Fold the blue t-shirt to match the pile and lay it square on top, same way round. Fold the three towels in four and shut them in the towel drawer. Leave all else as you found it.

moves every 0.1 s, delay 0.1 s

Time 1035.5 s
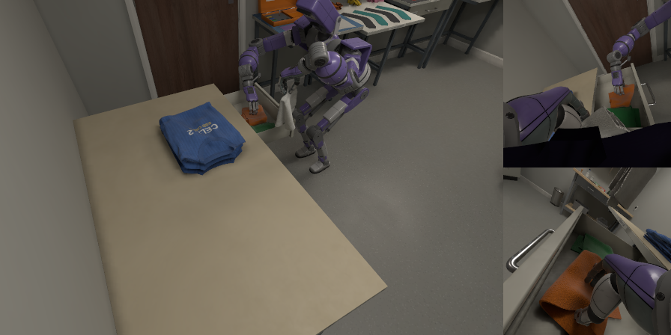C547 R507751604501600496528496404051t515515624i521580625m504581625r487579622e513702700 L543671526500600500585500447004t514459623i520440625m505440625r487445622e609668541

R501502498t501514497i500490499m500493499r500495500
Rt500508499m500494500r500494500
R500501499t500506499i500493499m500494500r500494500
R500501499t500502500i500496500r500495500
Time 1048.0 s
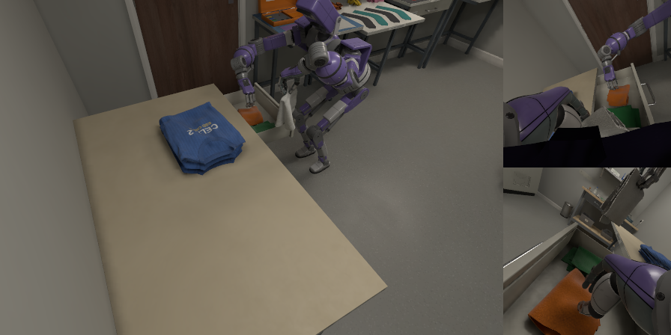C547 R501737600503600493540492409026t515526624i521567625m504567625r487568622e512697692 L543671526500600500585500447004t514459623i520440625m505440625r487445622e609668541

R497508512498505499500t500498500i500502500m500502500r500502500
R498509510498505499500t500495500i500505500m500505500r500505500
R499511508498506499500t500498500i500502500m500502500r500502500
R500513506499505499500t500495500i500505500m500505500r500505500
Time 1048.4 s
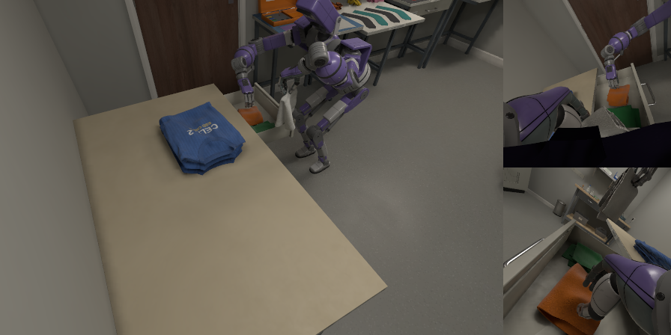C547 R500740605504599489533489406035t515522624i521572625m504572625r487573622e512700699 L543671526500600500585500447004t514459623i520440625m505440625r487445622e609668541

R500514504499503500500m500503500
R500516503
R500516502
R500514501
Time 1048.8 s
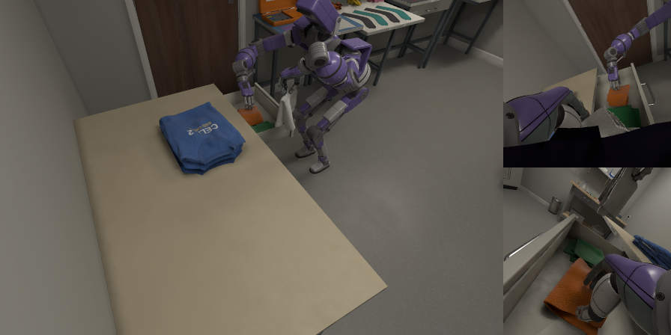C547 R500746606504599488530487405042t515518624i521576625m504576625r487576622e513703703 L543671526500600500585500447004t514459623i520440625m505440625r487445622e609668541

R500510500
hold
hold
R500500500
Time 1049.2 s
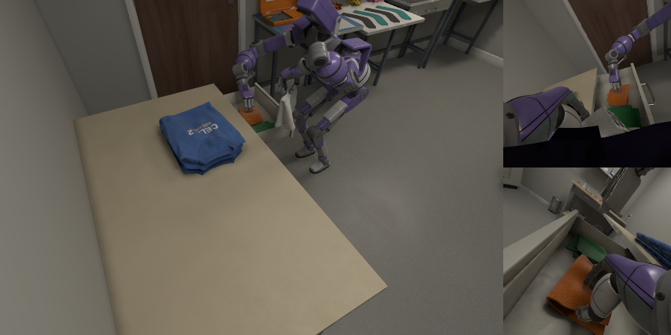C547 R500750606503599488530487405043t515518624i521576625m504576625r487576622e514705703 L543671526500600500585500447004t514459623i520440625m505440625r487445622e609668541

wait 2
R500501500
R500502500
hold
R500502499
R500503499
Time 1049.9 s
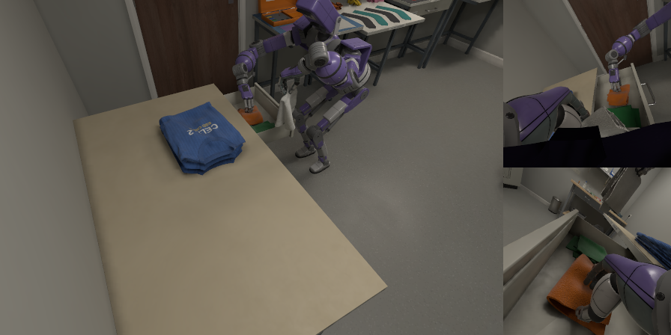C547 R500750606503599488530487405043t515518624i521576625m504576625r487576622e514706703 L543671526500600500585500447004t514459623i520440625m505440625r487445622e609668541

hold
R500502500
hold
R500502500i499500500
hold
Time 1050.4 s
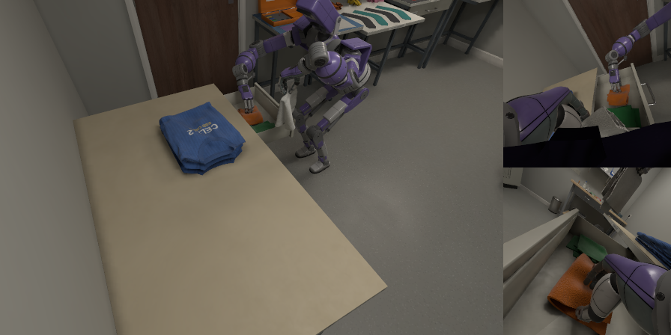C547 R500751606503599488530487405042t515518624i521576625m504575625r487576622e514706703 L543671526500600500585500447004t514459623i520440625m505440625r487445622e609668541

hold
hold
R500501500499500499500
R500502501498500499500
R500503501496500498500m500501500
